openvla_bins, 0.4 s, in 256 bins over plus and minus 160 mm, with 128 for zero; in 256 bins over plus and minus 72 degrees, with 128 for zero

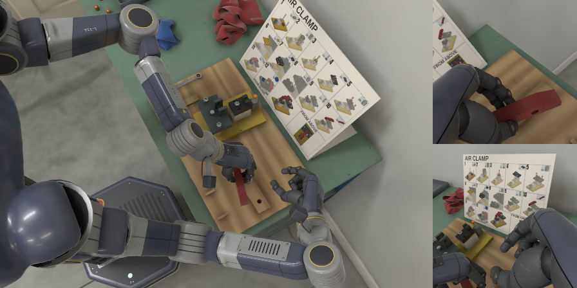R 149 79 817, -55 -25 80, 68 -69 26, 11, tips 16 29 124, 15 66 125, 6 44 74, -10 40 66, -21 39 60. L 60 92 956, 7 57 82, -97 22 -8, 14, tips 15 -33 124, 25 -61 125, 7 -62 125, -10 -42 57, -22 -42 51. Base. Camera 1049, -2 -37 -93

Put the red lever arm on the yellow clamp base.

128 128 128 128 128 128 30 128 128 128 128 128 128 128 128 128 128 128 128 128 128 128 124 72 119 126 141 163 1 128 128 128 128 128 128 128 128 128 127 127 127 128 128 128 128 128 128
